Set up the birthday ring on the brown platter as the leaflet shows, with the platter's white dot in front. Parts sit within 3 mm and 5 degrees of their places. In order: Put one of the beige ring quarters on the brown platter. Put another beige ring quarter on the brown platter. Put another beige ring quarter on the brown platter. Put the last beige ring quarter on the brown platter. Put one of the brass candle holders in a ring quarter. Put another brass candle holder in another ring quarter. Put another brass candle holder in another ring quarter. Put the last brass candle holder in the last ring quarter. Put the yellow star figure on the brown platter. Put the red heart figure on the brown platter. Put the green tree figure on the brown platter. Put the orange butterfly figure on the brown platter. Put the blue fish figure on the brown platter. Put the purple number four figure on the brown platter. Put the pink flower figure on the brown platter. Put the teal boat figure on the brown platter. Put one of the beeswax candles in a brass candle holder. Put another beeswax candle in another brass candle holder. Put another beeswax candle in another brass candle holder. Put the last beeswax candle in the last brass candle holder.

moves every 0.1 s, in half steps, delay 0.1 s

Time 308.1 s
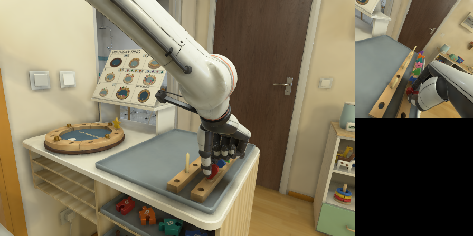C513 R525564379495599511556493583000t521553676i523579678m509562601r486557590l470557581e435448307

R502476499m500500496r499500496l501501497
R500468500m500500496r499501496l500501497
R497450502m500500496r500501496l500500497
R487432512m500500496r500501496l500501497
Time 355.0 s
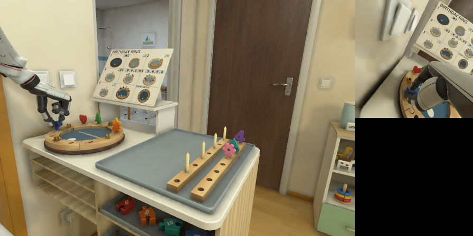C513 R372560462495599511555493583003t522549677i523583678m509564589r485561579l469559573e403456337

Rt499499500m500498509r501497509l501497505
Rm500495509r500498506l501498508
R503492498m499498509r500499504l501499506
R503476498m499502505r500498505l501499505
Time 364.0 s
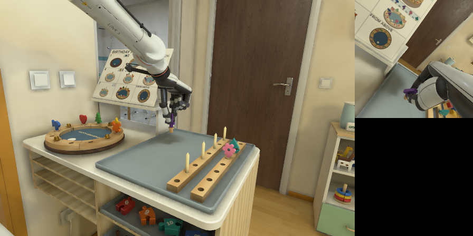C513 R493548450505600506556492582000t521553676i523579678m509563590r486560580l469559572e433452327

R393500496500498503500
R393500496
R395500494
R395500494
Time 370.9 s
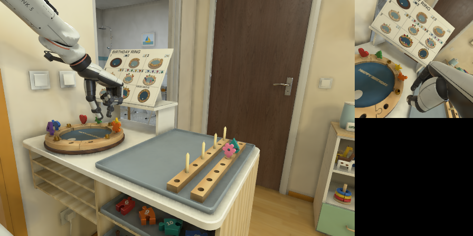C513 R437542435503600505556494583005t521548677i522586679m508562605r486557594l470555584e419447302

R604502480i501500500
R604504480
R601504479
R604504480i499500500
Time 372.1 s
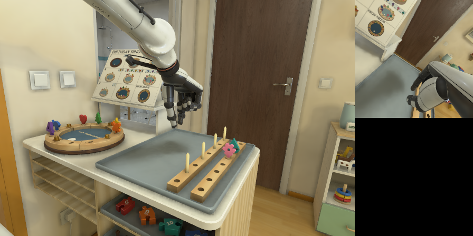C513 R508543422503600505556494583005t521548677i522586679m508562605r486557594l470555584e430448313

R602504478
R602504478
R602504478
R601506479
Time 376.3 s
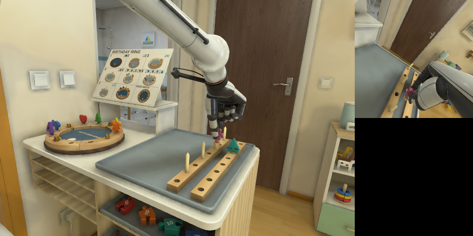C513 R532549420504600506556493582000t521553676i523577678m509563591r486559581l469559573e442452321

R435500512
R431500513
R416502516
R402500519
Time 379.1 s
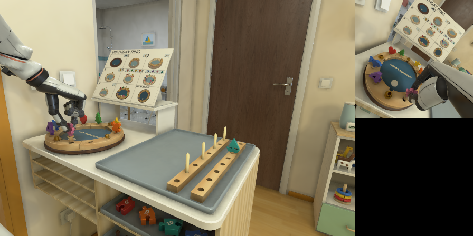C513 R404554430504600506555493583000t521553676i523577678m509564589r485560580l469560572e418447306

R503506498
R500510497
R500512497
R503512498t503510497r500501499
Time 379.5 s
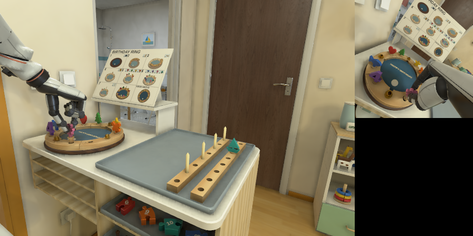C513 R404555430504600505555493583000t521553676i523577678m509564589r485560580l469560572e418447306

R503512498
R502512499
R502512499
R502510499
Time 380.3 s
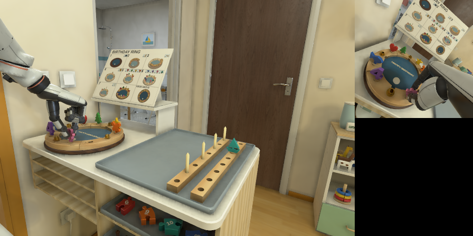C513 R404559430504600505555493583000t522554676i523577678m509564589r486561579l469560572e417447308

hold
R502502499
hold
hold
hold
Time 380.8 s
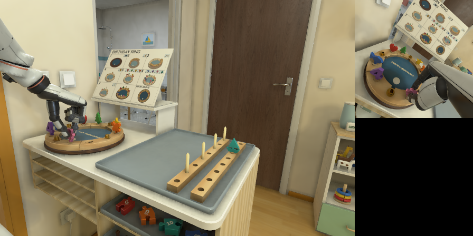C513 R404559430504600505555493583000t522554676i523577678m509564589r486561579l469560572e417447308

Rt502507498i501493498
Rt500502499i500498499
Rt500499500i500501500
Rt500499500
Rt500498500i500502500
Ri500503500
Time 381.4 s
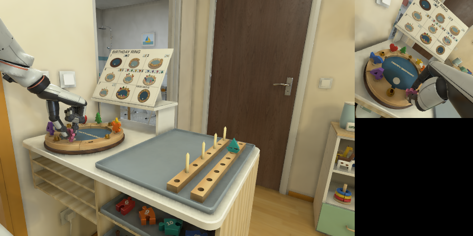C513 R404559430504600505555493583000t521552676i523579678m509564589r486561579l469560572e417447308

Rt500495500i499507500m500499502r500499502l500499502
Rm500501505r500496505
Rt500497500m500499507r500497509l501497507
Rt500500501m500498511r500499506l502496506
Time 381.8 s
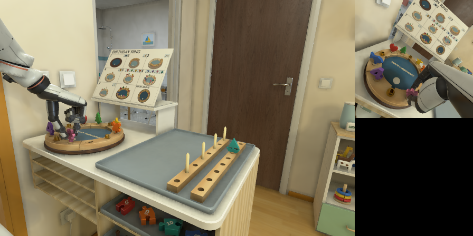C513 R404559430504600505555493583006t521547676i522585678m509564593r486558583l468558574e417447308

R503498498t500501500r500500504l501498507
R503484498m499501505r500500503l501499505
R502468499m499500503r500500503l500501504
R502458499m500500503r500500503l501500503
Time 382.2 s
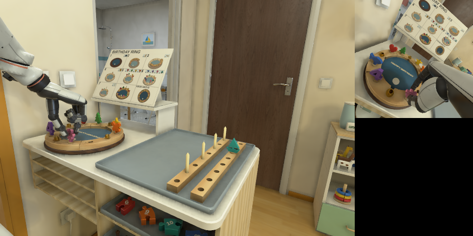C513 R404556430504600506555493583005t521548676i522586678m509563603r486557590l469555583e417447306

R503454498r500500503
R518454497
R538454497r500500502
R569464497
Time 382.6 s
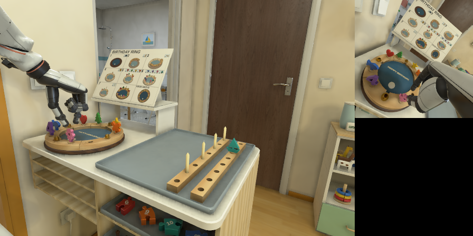C513 R406547430504600506555493583005t521548676i522586678m509562605r486557593l470555585e419447303

R591476496
R604486497
R604494497
R605500496
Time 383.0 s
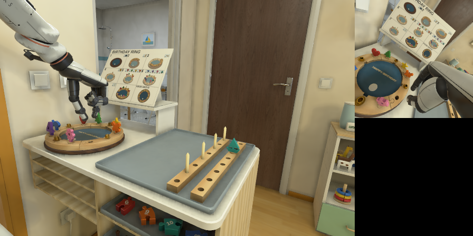C513 R426542430503600505555494583005t521548676i522586678m509562605r486557594l470555585e420447296

R605502496
R605502496
R605504496
R605504496
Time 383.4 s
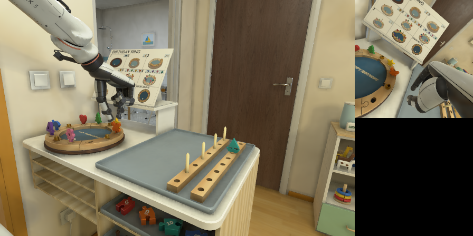C513 R449542429503600505555494583005t521548676i522586678m509562605r486557594l470555585e418447296

R605504496
R607504494
R607504494
R607504494500502497500
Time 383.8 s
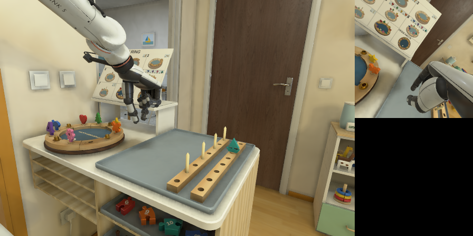C513 R471542429503600505555494583005t521548676i522586678m509562605r486557594l470555585e419447302

R605504496
R604504494
R607504494
R607504494
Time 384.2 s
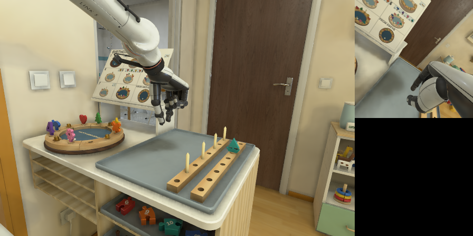C513 R497542428503600505555494583005t521548676i522586678m509562605r486557594l470555585e427448312

R605504496
R606504493
R606504493
R607504494
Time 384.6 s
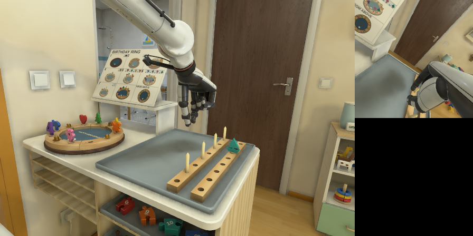C513 R517543427503600505555494583005t521548676i522586678m509562605r486557594l470555585e435450319

R604504497
R603506495
R600506495
R595512495
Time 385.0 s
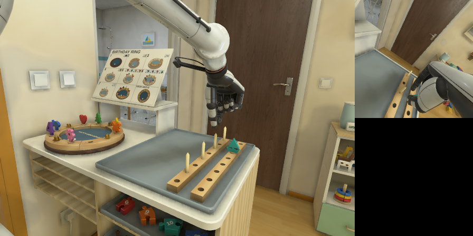C513 R542544427503600505555494583005t521548676i522586678m509562605r486557594l470555585e452457328

R588520496
R558528495
R529530496
R509520499
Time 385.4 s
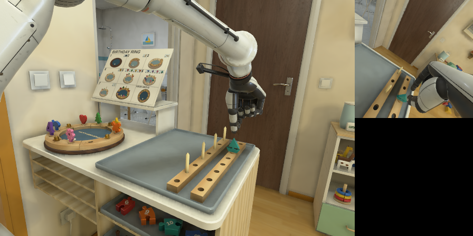C513 R556548426502600505555495583005t521548676i522586678m509562605r486557594l470555585e460463331

R502508499500502497500
hold
hold
R494520502
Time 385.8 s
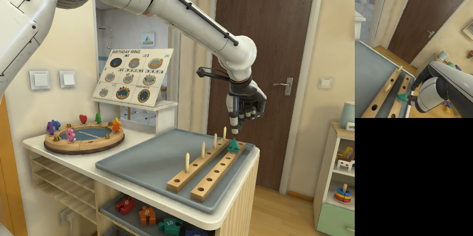C513 R556550427504600505556494583005t521548676i522586678m509562605r486557594l470555585e461463332

R489538505
R494546505
R497546500
R500544497
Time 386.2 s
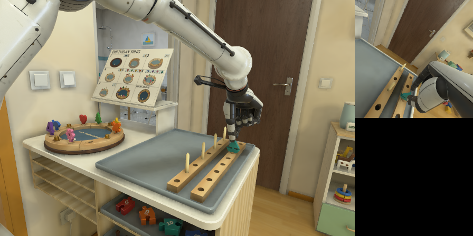C513 R555557428504600505556494583005t521548676i522586678m509562605r486557594l470555585e461464333

R500536497
R500522497
hold
hold
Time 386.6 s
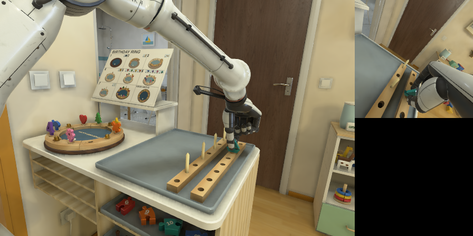C513 R554563428504600505556494583005t521548676i522586678m509562605r486557594l470555585e463465334

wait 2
Rt500504500i500495500
hold
Ri501494500
Rt500503500i501494500
Rt500503500i501496500
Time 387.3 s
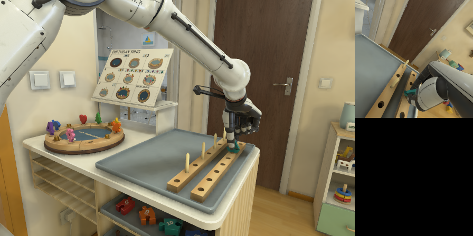C513 R554563428504600505556494583000t521551676i523581679m509562605r486557594l470555585e463465334

Rt500502499i500496498r500500499
Rt501506498i501493497m500499497r500500497l500501497
Rt501509497i501490496m500499495r500500496l501500496
R500496497i501491497r500500496l501501496
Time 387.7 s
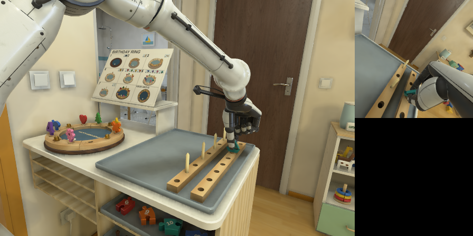C513 R554563428504600505556494583000t521552676i523579678m509562603r486557592l470556583e463465334

R500486497t501510497m500500495r500500496l501501496
R502478496m500500496r500500496l501501496
R502476496m500500496r500501496
R492468499m500500496r500501496l500501497
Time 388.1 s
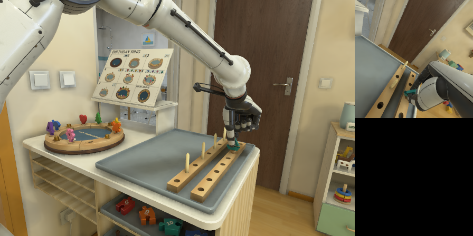C513 R554560428504600505556493583000t521552676i523579678m509562597r486557587l470557578e462464333

R474458499m500500496r500501496l500501497
R447456499m500500496r499501496l500501497
R420466501m500500496r499501497l500501497
R402478501
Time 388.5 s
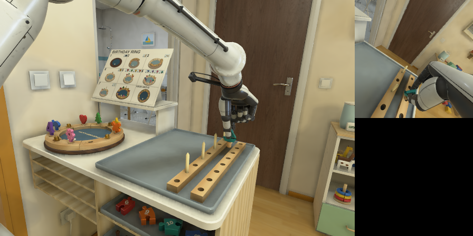C513 R548552428504600506556493583000t521552676i523579678m509562593r486558582l470558575e456460331

R395488502m500501497r500502498l500501498
R394494503
R394500503
R395502502500498503500
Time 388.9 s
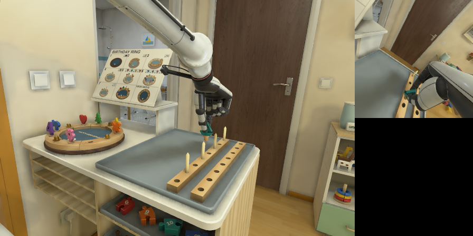C513 R526548429505600506556493582000t521552676i523579678m509563590r486560580l469559572e442453324

R392502501
R392500501
R394500503
R395500502
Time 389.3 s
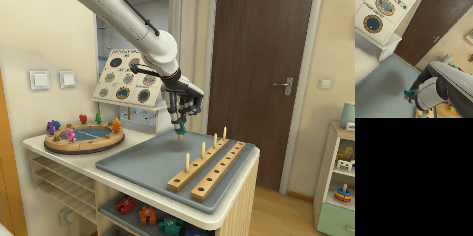C513 R502548430505600506556492583000t521552676i523579678m509563589r486560580l469559572e430449317

R396500503
R394500503
R395500502
R395500502
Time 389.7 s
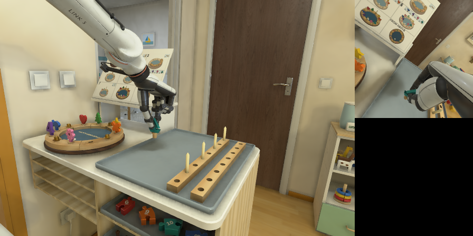C513 R475548431505600506556493583000t521552676i523579678m509563589r486560580l469559572e421447307

R395500504
R394500503
R394498503500498503500
R395500502
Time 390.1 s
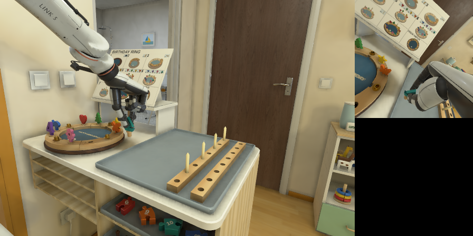C513 R454548432505600506556492583000t521552676i523579678m509563589r486560580l469559572e419447303

R392502504
R396508503
R405514505
R428522503
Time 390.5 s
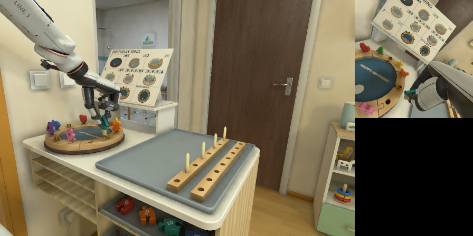C513 R431548433505600506555492583000t521552676i523579678m509563589r486560580l469559572e419447302

R458530500
R484528499
R497516500
hold
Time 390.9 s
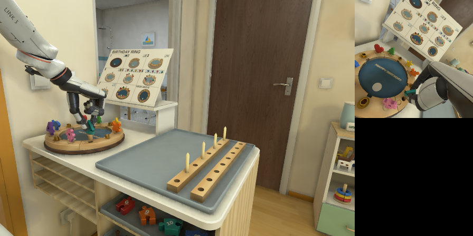C513 R420553434505600506555493583000t521552676i523579678m509563589r486560580l469559572e418447306

R503500498500500503500
hold
R502500499
R502504499
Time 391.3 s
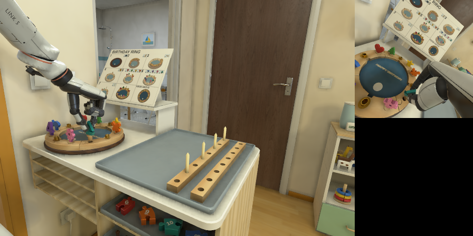C513 R420553434504600505555494583000t521552676i523579678m509563589r486560580l469559572e418447306

R503508498
R503510498
R500512497
R500512497
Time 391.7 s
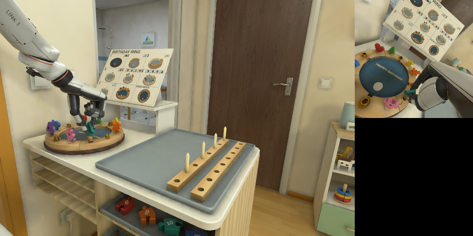C513 R420555434503600505555494583000t521552676i523579678m509563589r486560580l469559572e418447306

R503512498
R503512498
R502512499
R502510499
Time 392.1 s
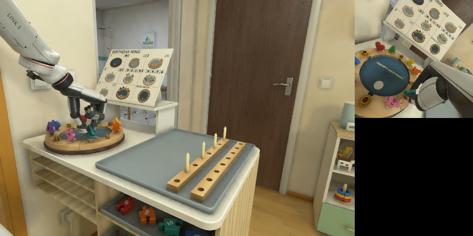C513 R420557434504600505555494583000t521552676i523579678m509563589r486560580l469559572e418447307

R502510499
R502508499
hold
hold
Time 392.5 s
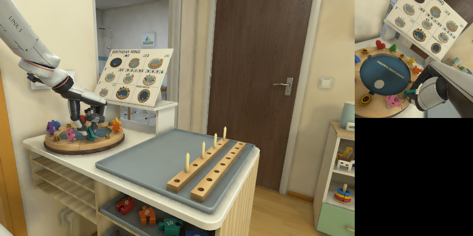C513 R420559434504600505555494583000t521552676i523579678m509563589r486560580l469559572e418447309

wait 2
Rt501507498i501493498m500501500
Rt500502499i500498499m500501500
Rt500499500i500501500m500499500
Rt500499500i500501500m500499500
Rt500498500i500502500
Rt500498500i499502500
Rt500497500i499503500
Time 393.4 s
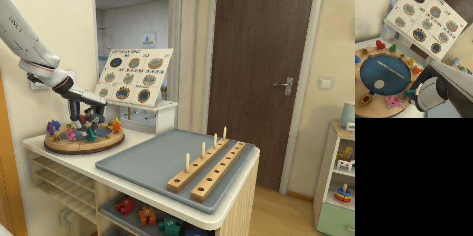C513 R420559434504600505555494583000t521550676i523581678m510563590r486560580l469559572e418447309

Rt500498500i499504500m500500502r500499502l500499502
Rt500499500m500497505r500496504
Rm499499510r500498508l501497507
R503498498m499499506r500499506l501498505
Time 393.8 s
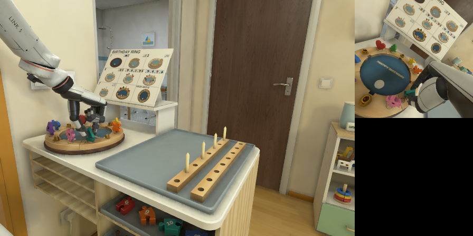C513 R420559434504600505555494583004t521548676i522584678m510562592r486558582l469559574e418447309

R502484496m500500504r500500505l502497505
R500468497m500500503r500500503l501499506
R502458499m500500503r500500503
R506456498500498500500m500500503r500500503
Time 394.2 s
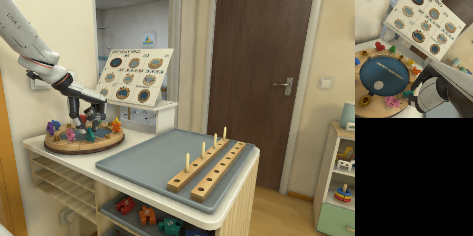C513 R420556434504600506555493583004t521548676i522585678m509561599r486557589l470555581e418447306

R520452500500500500500m500500503r500500503l500500502
R541452505501502502500m500500503r500500503
R573462512501502504500m499501503
R598474516502504506500
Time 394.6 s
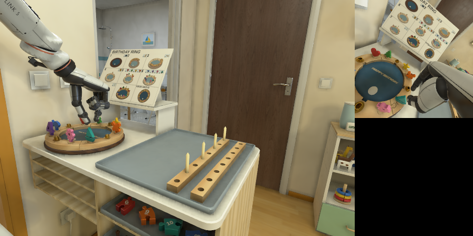C513 R426544435503600506556493583004t521548676i522585678m509561603r486557593l470555585e419447302

R606488517504504505500m500501502
R609496518505504504500
R609500518504506502500
R612502518504506502500
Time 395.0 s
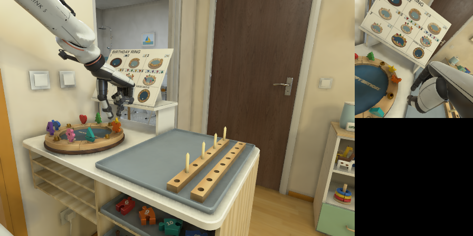C513 R446541439499600508558494581005t521548676i522585678m509562606r486557594l470555585e420447305

R612504518505506504500
R611504516505506504500
R613504517504506502500
R611504516504506502500
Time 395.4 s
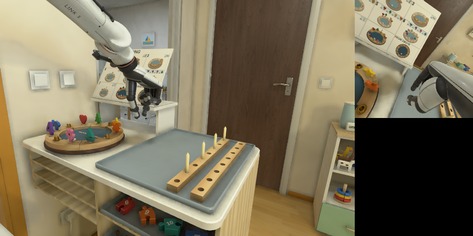C513 R470541443495599510561495579005t521548676i522585678m509562606r486557594l470555585e424448314

R611506516505506504500
R613504517505506504500
R612504515505506504500
R611504516504506502500
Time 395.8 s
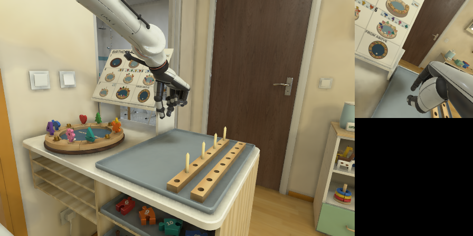C513 R497542448491599513564496576005t521548676i522585678m509562606r486557594l470555585e436452327

R611506516504506502500
R611506516505506504500
R611504516507506503500
R609504518507506503500
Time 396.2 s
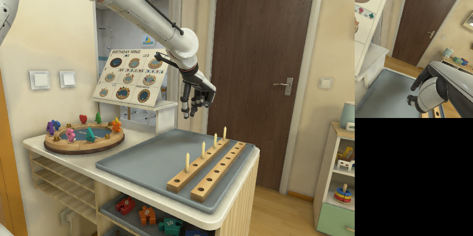C513 R520542453488598516567496574005t521548676i522585678m509562606r486557594l470555585e449460336

R607506519505506504500
R606508517505506504500
R602514515
R594520514506504501500
